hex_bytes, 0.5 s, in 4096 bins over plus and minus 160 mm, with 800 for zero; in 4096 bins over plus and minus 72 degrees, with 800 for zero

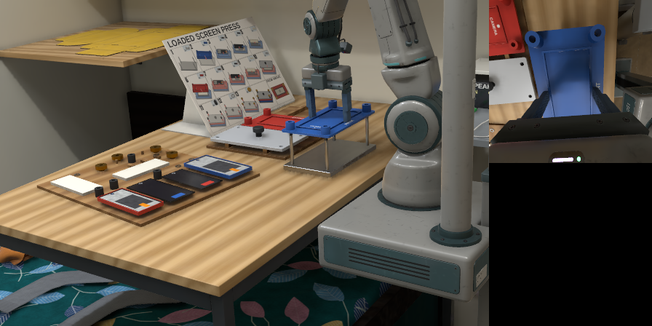R 170 506 1778, 4 100 5, 81 -1 -59, 85. Base. Camera 1461, -2 33 94, 100 7 0

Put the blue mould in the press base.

7F77FE8C580080080051E800800800
